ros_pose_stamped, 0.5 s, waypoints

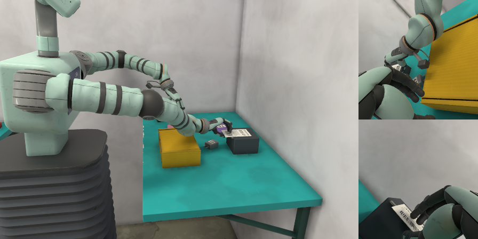R 686 82 80, 65 15 -75, 73 16 67, 20, tips 13 23 104, 18 56 106, 3 56 105. L 475 207 141, 0 0 -100, -69 72 0, 31, tips 12 -18 104, 17 -61 105, 4 -61 105. Base. Camera 343 -929 541, 13 93 -36, 99 -14 0
right_pose: {position: {x: 0.6858, y: 0.0817, z: 0.0798}, orientation: {x: 0.583, y: 0.730, z: 0.278, w: 0.222}}
right_gripper: {position: 0.0202}
right_thumb: {thumb_x: 0.0126, thumb_y: 0.0229, thumb_z: 0.1044}
right_index: {index_x: 0.0176, index_y: 0.0557, index_z: 0.1056}
right_middle: {middle_x: 0.0035, middle_y: 0.0558, middle_z: 0.1049}
left_pose: {position: {x: 0.4746, y: 0.2071, z: 0.1407}, orientation: {x: -0.373, y: 0.928, z: 0.002, w: 0.000}}
left_gripper: {position: 0.0310}
left_thumb: {thumb_x: 0.0122, thumb_y: -0.0177, thumb_z: 0.1041}
left_index: {index_x: 0.0174, index_y: -0.0611, index_z: 0.1049}
left_middle: {middle_x: 0.0036, middle_y: -0.0615, middle_z: 0.1052}
base: {forward: 0.0000, left: 0.0000, turn_left: 0.000}

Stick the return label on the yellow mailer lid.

right_pose: {position: {x: 0.6862, y: 0.0815, z: 0.0809}, orientation: {x: 0.583, y: 0.730, z: 0.278, w: 0.222}}
right_gripper: {position: 0.0111}
right_thumb: {thumb_x: 0.0126, thumb_y: 0.0279, thumb_z: 0.1044}
right_index: {index_x: 0.0176, index_y: 0.0497, index_z: 0.1056}
right_middle: {middle_x: 0.0035, middle_y: 0.0518, middle_z: 0.1049}
left_pose: {position: {x: 0.4743, y: 0.2079, z: 0.1410}, orientation: {x: -0.371, y: 0.928, z: 0.003, w: 0.000}}
left_gripper: {position: 0.0314}
left_thumb: {thumb_x: 0.0124, thumb_y: -0.0174, thumb_z: 0.1042}
left_index: {index_x: 0.0173, index_y: -0.0613, index_z: 0.1049}
left_middle: {middle_x: 0.0036, middle_y: -0.0616, middle_z: 0.1045}
base: {forward: 0.0001, left: -0.0003, turn_left: 0.000}
